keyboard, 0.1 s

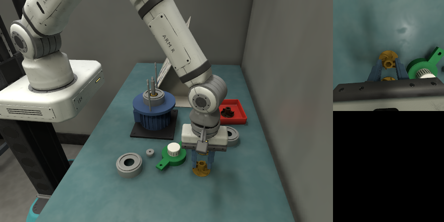R 84 464 405, 1 100 0, -99 1 14, 30. Base. Camera 491, -2 57 82, 100 3 0

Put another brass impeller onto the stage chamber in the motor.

> x30
